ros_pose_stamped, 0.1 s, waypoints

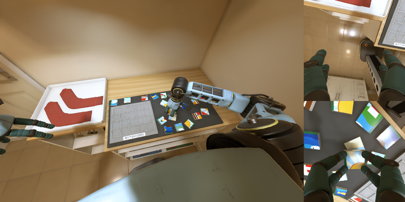R 367 -263 74, -1 -1 -100, -49 87 0, 29, tips 19 -23 131, 19 22 130, -19 22 130, -19 -23 130. L 363 329 283, 0 0 -100, 0 -100 0, 112, tips 19 66 131, 19 -66 131, -19 -66 131, -19 66 131. Base. Camera 120 -27 632, 54 -21 -82, -37 -93 0
right_pose: {position: {x: 0.3672, y: -0.2628, z: 0.0740}, orientation: {x: 0.255, y: -0.967, z: 0.001, w: 0.005}}
right_gripper: {position: 0.0287}
right_thumb: {thumb_x: 0.0186, thumb_y: -0.0226, thumb_z: 0.1305}
right_index: {index_x: 0.0186, index_y: 0.0224, index_z: 0.1303}
right_middle: {middle_x: -0.0186, middle_y: 0.0224, middle_z: 0.1304}
right_ring: {ring_x: -0.0186, ring_y: -0.0226, ring_z: 0.1303}
left_pose: {position: {x: 0.3625, y: 0.3295, z: 0.2826}, orientation: {x: -1.000, y: 0.000, z: 0.001, w: 0.001}}
left_gripper: {position: 0.1117}
left_thumb: {thumb_x: 0.0186, thumb_y: 0.0661, thumb_z: 0.1310}
left_index: {index_x: 0.0186, index_y: -0.0661, index_z: 0.1310}
left_middle: {middle_x: -0.0186, middle_y: -0.0661, middle_z: 0.1310}
left_ring: {ring_x: -0.0186, ring_y: 0.0661, ring_z: 0.1310}
base: {forward: 0.0000, left: 0.0000, turn_left: 0.000}

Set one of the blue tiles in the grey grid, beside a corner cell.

right_pose: {position: {x: 0.4176, y: -0.1695, z: 0.0747}, orientation: {x: 0.393, y: -0.920, z: 0.001, w: 0.000}}
right_gripper: {position: 0.0149}
right_thumb: {thumb_x: 0.0186, thumb_y: -0.0159, thumb_z: 0.1290}
right_index: {index_x: 0.0186, index_y: 0.0122, index_z: 0.1275}
right_middle: {middle_x: -0.0186, middle_y: 0.0123, middle_z: 0.1278}
right_ring: {ring_x: -0.0186, ring_y: -0.0119, ring_z: 0.1275}
left_pose: {position: {x: 0.3624, y: 0.3295, z: 0.2824}, orientation: {x: -1.000, y: 0.000, z: 0.001, w: 0.000}}
base: {forward: -0.0003, left: 0.0001, turn_left: 0.000}
